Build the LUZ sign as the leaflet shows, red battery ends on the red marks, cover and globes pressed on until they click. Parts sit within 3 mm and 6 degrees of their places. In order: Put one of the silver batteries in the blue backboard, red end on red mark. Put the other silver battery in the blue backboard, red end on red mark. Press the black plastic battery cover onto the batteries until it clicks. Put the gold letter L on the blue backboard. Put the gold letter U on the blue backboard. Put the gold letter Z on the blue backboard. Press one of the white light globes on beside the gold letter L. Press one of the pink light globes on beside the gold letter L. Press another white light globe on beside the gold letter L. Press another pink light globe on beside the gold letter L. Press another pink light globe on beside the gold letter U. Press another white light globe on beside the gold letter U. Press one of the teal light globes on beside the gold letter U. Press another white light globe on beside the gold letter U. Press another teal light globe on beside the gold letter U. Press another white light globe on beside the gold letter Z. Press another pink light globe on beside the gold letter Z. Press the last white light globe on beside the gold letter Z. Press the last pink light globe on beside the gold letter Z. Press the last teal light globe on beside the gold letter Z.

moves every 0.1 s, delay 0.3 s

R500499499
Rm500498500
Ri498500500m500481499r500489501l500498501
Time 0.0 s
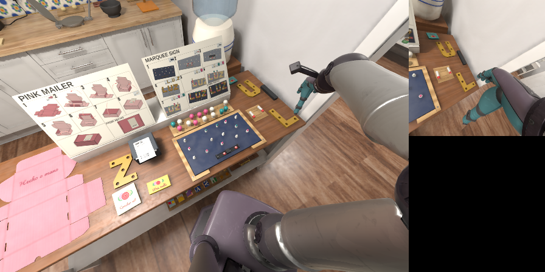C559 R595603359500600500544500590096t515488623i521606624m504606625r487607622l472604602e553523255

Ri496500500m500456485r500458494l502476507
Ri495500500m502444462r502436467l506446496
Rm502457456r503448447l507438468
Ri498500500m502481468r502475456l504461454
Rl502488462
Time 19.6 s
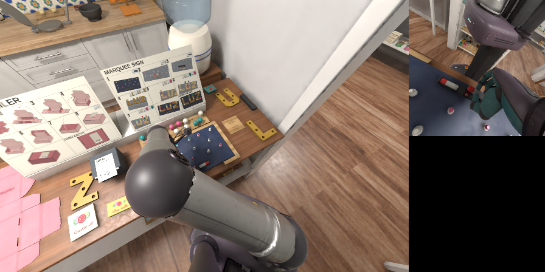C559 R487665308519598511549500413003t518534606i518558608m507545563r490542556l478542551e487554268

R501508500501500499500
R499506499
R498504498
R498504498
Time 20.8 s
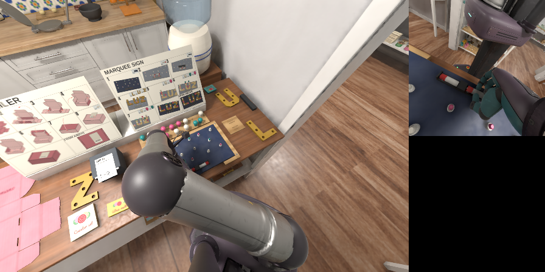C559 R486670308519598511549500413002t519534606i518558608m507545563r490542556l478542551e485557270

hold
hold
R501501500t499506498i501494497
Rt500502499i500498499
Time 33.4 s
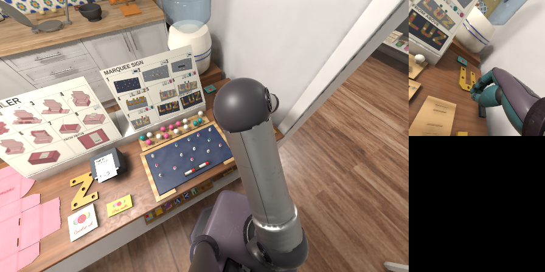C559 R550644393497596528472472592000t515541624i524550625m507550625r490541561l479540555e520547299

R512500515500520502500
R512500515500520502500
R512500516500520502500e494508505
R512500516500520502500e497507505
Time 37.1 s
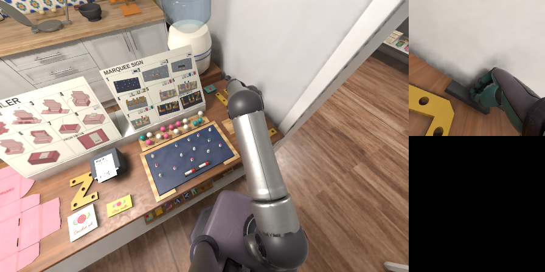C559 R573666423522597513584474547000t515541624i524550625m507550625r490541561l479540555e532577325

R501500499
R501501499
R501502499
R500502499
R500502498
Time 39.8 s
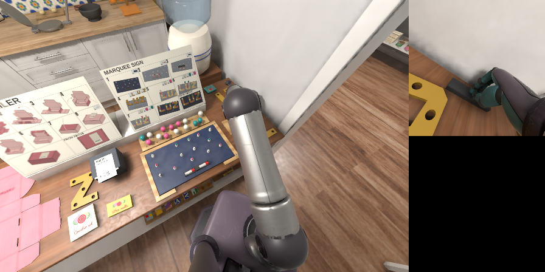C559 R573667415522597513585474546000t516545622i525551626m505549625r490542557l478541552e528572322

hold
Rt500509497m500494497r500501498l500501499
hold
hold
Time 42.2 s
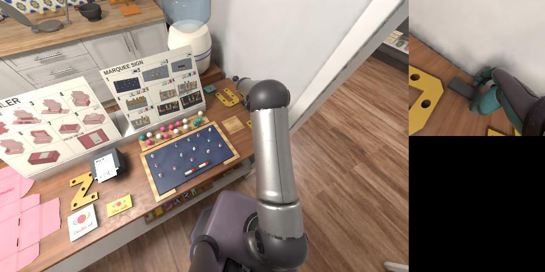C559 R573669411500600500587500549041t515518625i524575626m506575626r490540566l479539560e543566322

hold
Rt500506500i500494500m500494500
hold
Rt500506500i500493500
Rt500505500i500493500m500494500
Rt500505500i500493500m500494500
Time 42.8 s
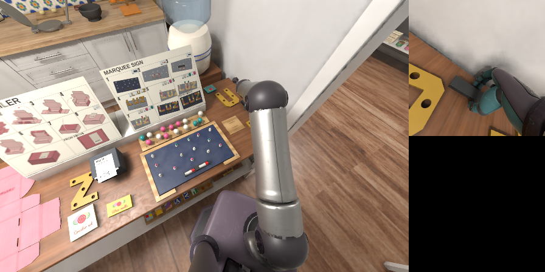C559 R573670411500600500587500549039t515519625i524574626m506574626r490540566l479539560e542567323

Rt500500499i500498500m500494500
Rt501508498i499495498m500497498
Rt502523493i498489496m500491496r500500498l500500498
Rt504536487i497483494m499486493r500500497
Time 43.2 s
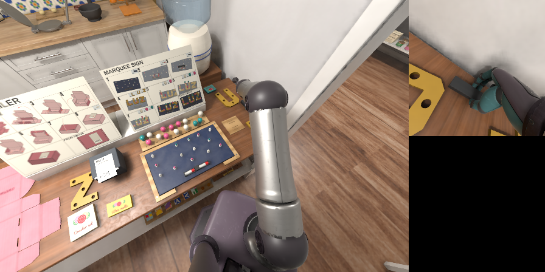C559 R573670411500600500587500549026t515525625i524566626m506566626r490540566l479539560e542567323

Rt504539484i497481493m499484492l501500497
R500491498i497480493m499483492r500500497
R499477497500499500500r500500497l501501498
R492464488500494501500l500500498
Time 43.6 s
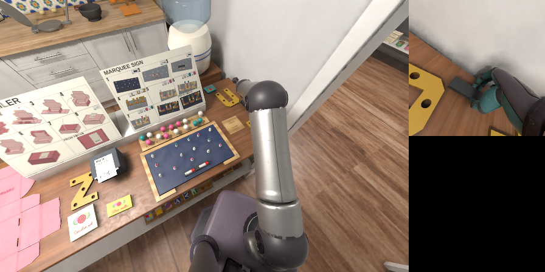C559 R573670411500600500587500549023t515526624i524564625m506565625r490540564l479539558e542567323

R480457474500487502500r500500497l500500498
R467462458499480503500
R457475446498476503500r500501497l500501498e497448454
R452488439497473503500e497455455
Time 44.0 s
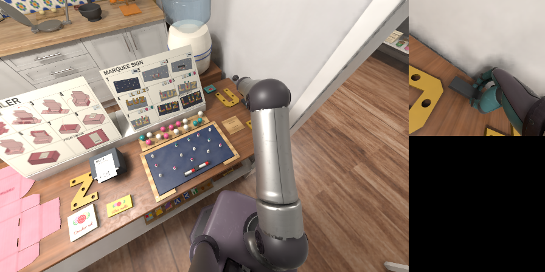C559 R572665410500600500587500550023t515527624i523565626m506565625r490540561l479540556e543563320

R449496436497471503500e497461456
R449499435497470503500r499501498l500501498e498466458
R448499435497469503500e500470459
R449500435496468503500
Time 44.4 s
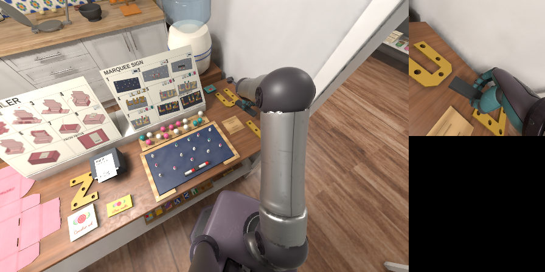C559 R560656395497600498572503570023t515527624i523565626m506565625r490541558l479541553e541546306

R448500435496467502500r500502499
R448500435496467502500
R447499436496467502500
R448499436495468502500
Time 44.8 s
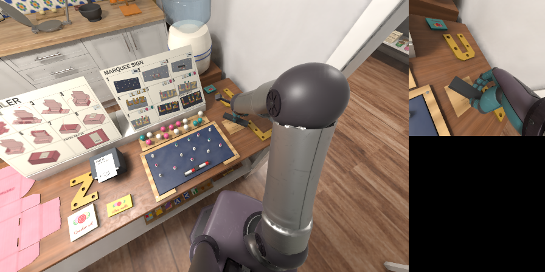C559 R543655375495600494544508590023t515527624i523565626m506565625r490542556l478542551e541536293

R448500436495468501500
R448500436495469500500
R447500435496470500500
R447500436496472500500
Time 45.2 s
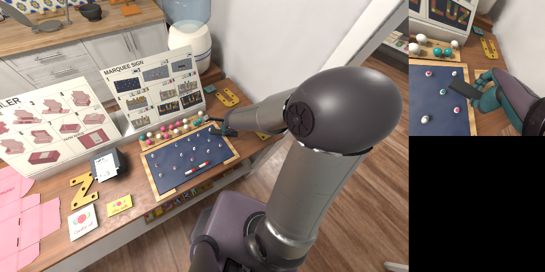C559 R526655354497599488508512599023t515527624i523565626m506565625r490543556l478542551e542530282

R448501436496473500500
R453505443496477500500
R462510454497482500500
R475512468498489500500
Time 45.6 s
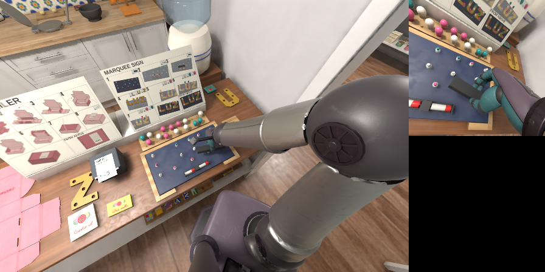C559 R509655333503599483474517595023t515527624i523565626m506565625r490543556l478542551e544527274

R487509482499494500500
hold
R499501498
hold
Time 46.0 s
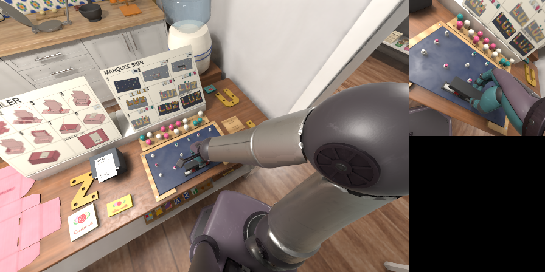C559 R496658317507598481454520586023t515527624i523565626m506565625r490543556l478542551e540526271

hold
hold
hold
Re495500497
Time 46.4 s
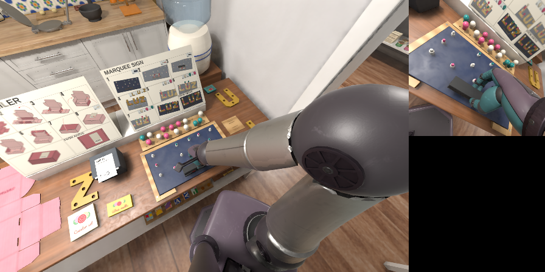C559 R495659315508598481452520585023t515527624i523565626m506565625r490543556l478542551e538527271

Re492500494
Re490500492
Re490500492
hold
Re492500494
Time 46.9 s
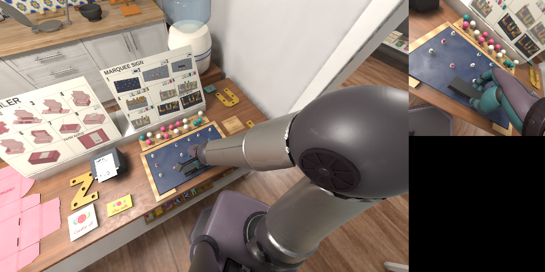C559 R495659315508598481452521585023t515527624i523565626m506565625r490543556l478542551e537527271

hold
Re492500494
hold
R501500499e491501496
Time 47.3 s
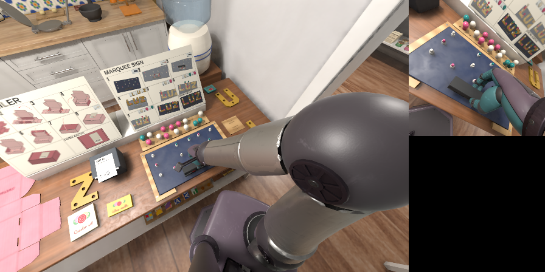C559 R495659315508598481452520585023t515527624i523565626m506565625r490543556l478542551e535526268

R500505500501500500500e488503500
R499510501502501501500
R499512501
R499510501
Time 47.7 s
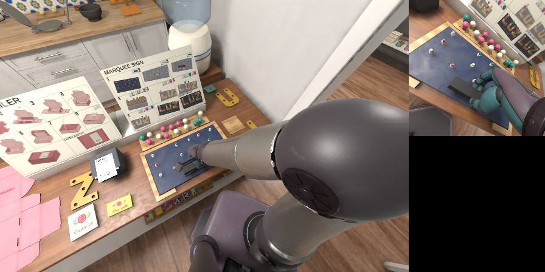C559 R495659315508598481452520585023t515527624i523565626m506565625r490543556l478542551e533526267

R499506499
R497503498
R497501497501500498500
R497501497501500497500
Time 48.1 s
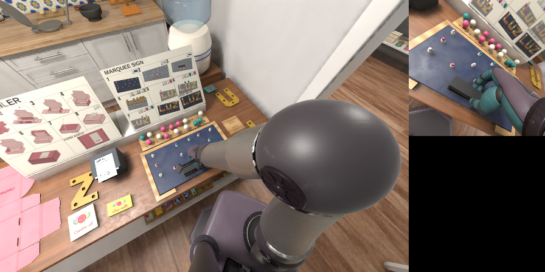C559 R494662316507598482453519586023t515527624i523565626m506565625r490543556l478542551e528528268

R500501498
R502500498501500499500
R503500497
R504500495
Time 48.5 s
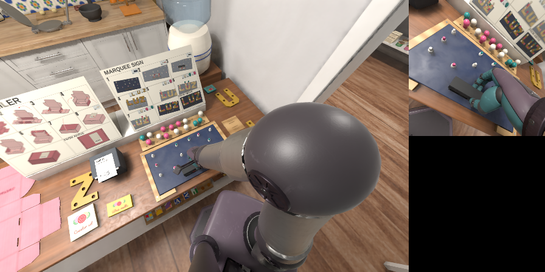C559 R493663315508598483453519586023t514527624i523565626m506565625r490543556l478542551e525529267

R504500495503500502500
R503500495505500503500
R503501495509500505500
R503502495512500507500
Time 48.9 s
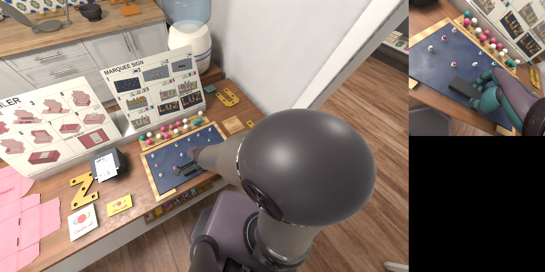C559 R494663315509598484453519586023t514527624i523565626m506565625r490543556l478542551e524529266

R503504496513500507500
R502505498511500506500
R501506499
R501506500
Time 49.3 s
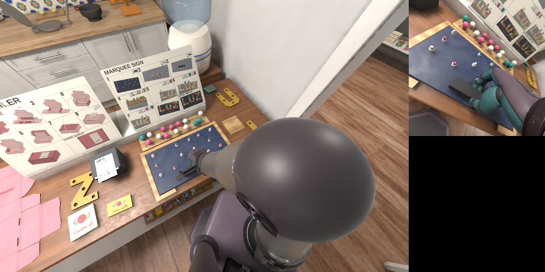C559 R494664314504600492453509588023t514527624i523565626m506565625r490543556l478542551e522529263

R501505500
hold
hold
hold
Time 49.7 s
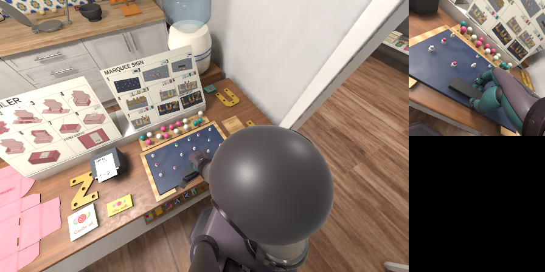C559 R494666314499600501452499588023t514527624i523565626m506565625r490543556l478542551e517531264

R500503500
R500506500
R500509500
R501511500
R501511500
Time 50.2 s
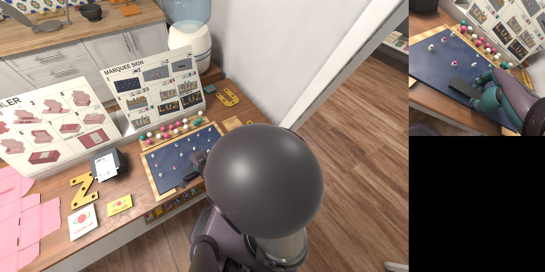C559 R494666314499600501452499588023t514527624i523564626m506565625r490543556l478542551e516531264

R501509500
R501505500
R501501499
R501499500
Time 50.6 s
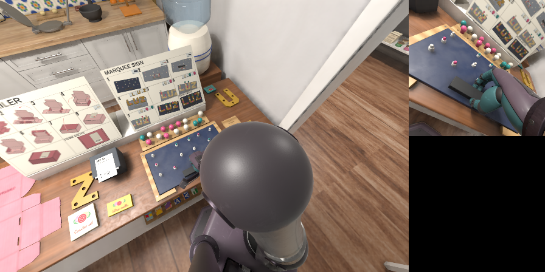C558 R494667315499600501453498588022t514526624i523564625m506564624r490543556l478542551e515532266

R501498500
R501498500
hold
hold
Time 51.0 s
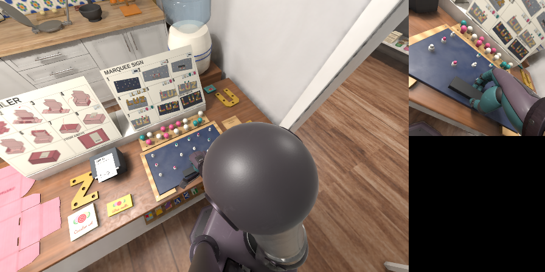C559 R494667314499600501452499588023t514526624i523564625m506564624r490543556l478542551e516532265

hold
Rt502520494i499490497m500491497
Rt499500500i500499500m500499500
Rt500498500i500502500m500502500
R500500500t500496500i500504500m500504500
Rt500494500i500509500m500509500r500499502l500499501
R501498499t501495500i500508500m500507500r500496503l500499504
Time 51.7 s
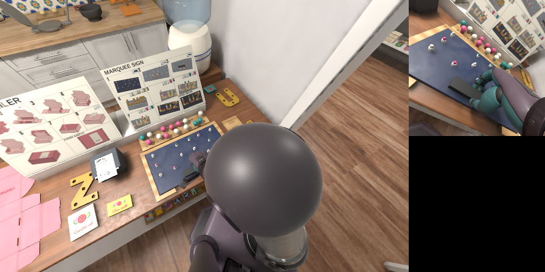C559 R494666314499600501452499588024t514525624i523564626m507565625r490543556l478542551e516531264

R503485501501502500500t501497500r500499505l500499503
R509472504501505500500t501500500i501501500r500499503l501499505
R526465514500512500500t500501500r500501505l500500503
R544468526499521500500r500499505l500500503
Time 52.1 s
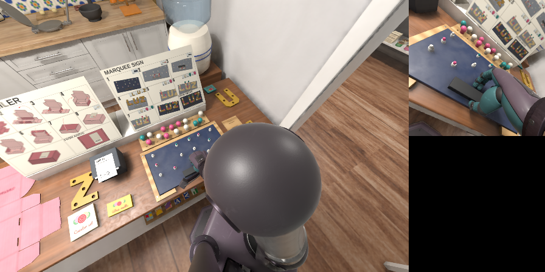C559 R494666314499600501452498588038t514519625i523572626m507572625r490542557l478541552e516531264

R559479536499529500500t500501500r500499505l500500502
R567490542499533500500r500500502
R570497544500536500500r500500501
R572500545500537500500l501500501
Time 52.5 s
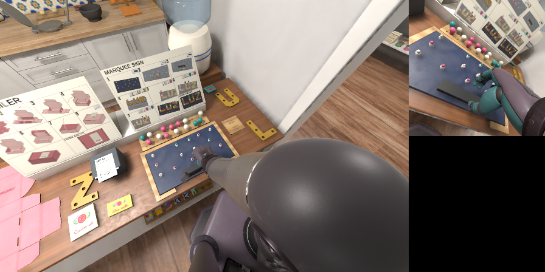C559 R501657318499600502462498593039t515519625i524573626m506573625r490541563l478540557e526526257

R572500544500539499500
R571500544500539499500l501499501
R570500544500539499500
R570500544500539499500
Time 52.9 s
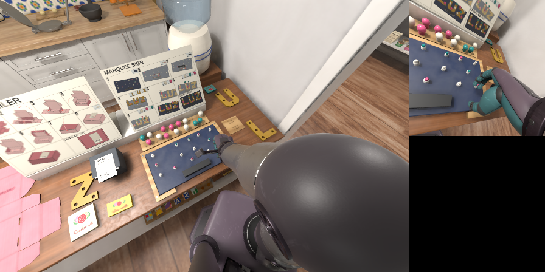C559 R522654332499600501500499600039t515520625i524573626m506573625r490540566l478540559e526527259

R572500544500538500500
R572500544500537500500
R572501544500535500500
R569503542500533499500
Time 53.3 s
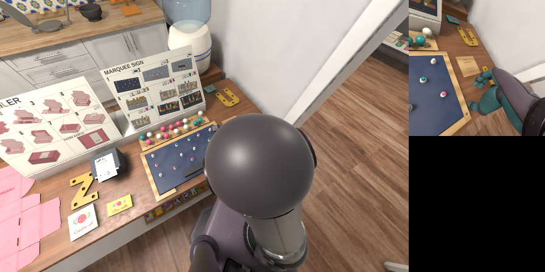C559 R544654346499600500542500591039t515520625i524573626m506573625r490540566l479539559e515533270

R557509535500526499500
R543515525500519499500
R525513514
R512508505
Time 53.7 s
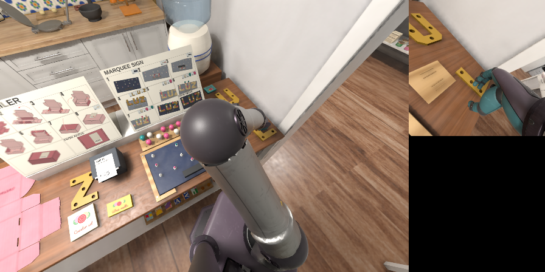C559 R567655360499600500575501567038t515520625i524573626m506573625r490540566l479539559e506546287

hold
hold
hold
R501515499t500496500i500504500m500504500
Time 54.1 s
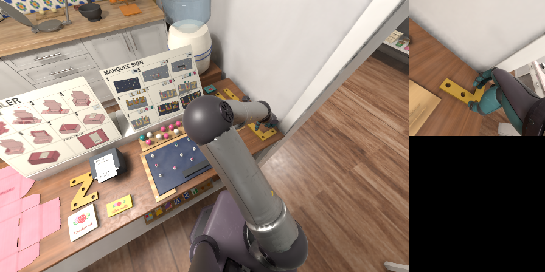C559 R578659367500600500585501553038t515520625i524573626m506573625r490540566l479539559e505556299

R501529499501501500500
R501538498t500497500
R501535498
R501524498
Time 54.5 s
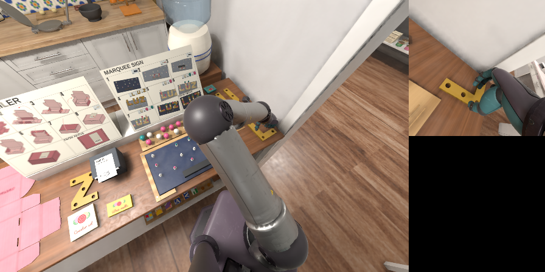C559 R578661367500600500585500553042t515518625i524575626m506575625r490540566l479539559e505557299

hold
hold
hold
Rt500506500i500494500m500495500
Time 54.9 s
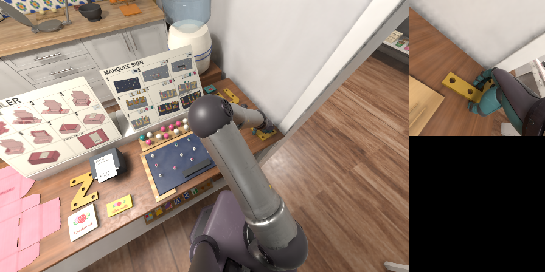C559 R579672367500600500585500552046t515517625i524577626m507577625r490540566l479539559e507562305

hold
Rm500495500
Rt500506500i500493500m500495500
Ri500493500m500495500
Rt500506499i500493499m500495500
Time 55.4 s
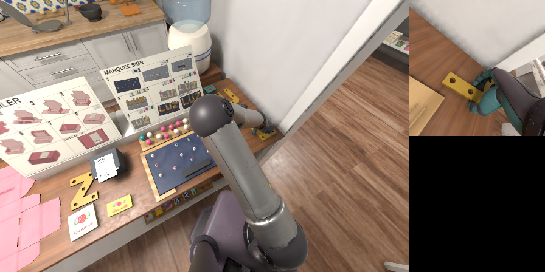C559 R579672367500600501585500552041t515518625i524574626m506574625r490540566l479539559e507562306

Rt500506499i500492499m500495500
Rt500502499i499498499m500495500
Rt501506499i499497499m500498499
Rt502517497i498493498m499495498r500500498l500500498
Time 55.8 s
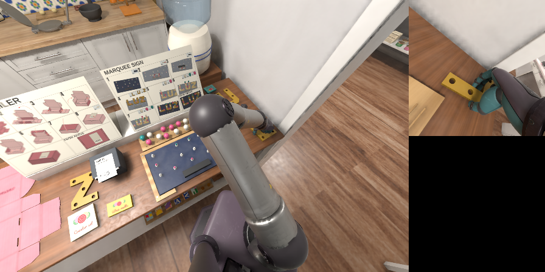C559 R579672367500600501585500552033t515520625i524568626m506568625r490540566l479539559e507562306

Rt502526493i498488497m499491496r500500497
Rt503528492i498487496m499490496l501500497
Rt503528492i499487496m500489496r500500497
Rr500500497l501501497e504497501
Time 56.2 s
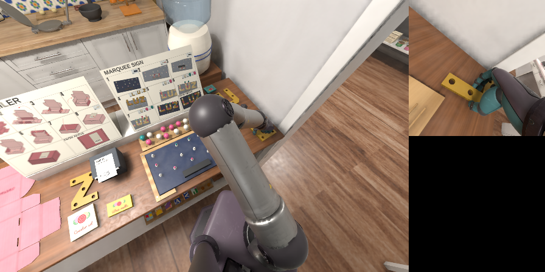C559 R579672367500600501585500553030t515521624i524566625m506566625r490540565l479539559e507562306

Re509493501
Ri498487496r500500497l500500498e513490501
Rr500500497l500500498e514490501
Re514490501
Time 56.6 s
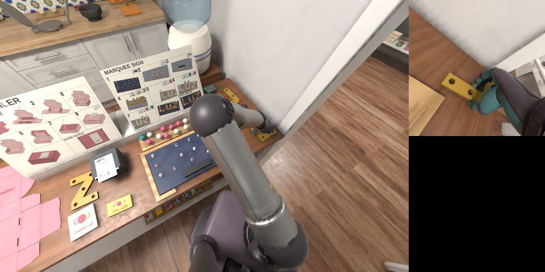C559 R579672367500600501585500552028t515522624i524565625m507566625r490540561l479540555e508562306

Re514491501
Rr500501498l500501498e514491501
Re513492501
Re513493501
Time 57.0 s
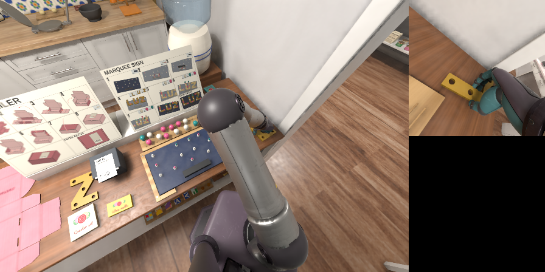C559 R579672367500600501585500553028t515522624i524565625m507566625r491540558l479540553e512558306

Rr499501499l500501499e513493501
Re515493500
Re515493501
Rr500502500e517492501
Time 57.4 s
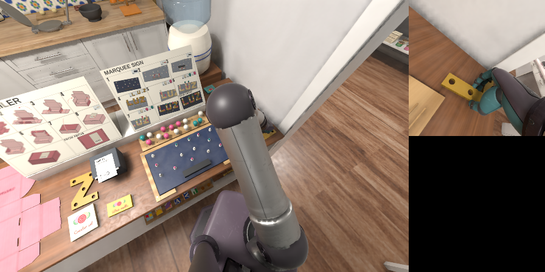C559 R579672367500600501585500553028t515522624i524565625m507566625r491541557l479541551e517555306

Re518492501
Re521492501
Re523491500
Re526491500
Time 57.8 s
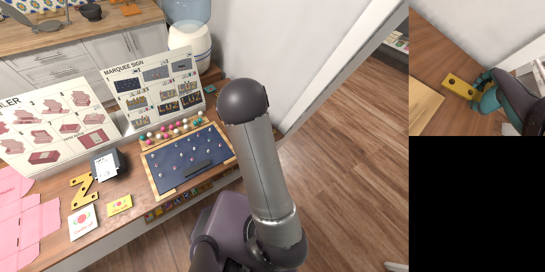C559 R579672367500600501585500553028t515522624i524565625m507566625r490542556l478542551e522552306

R500490498
R498475497
R484461492e517469468
R465455484
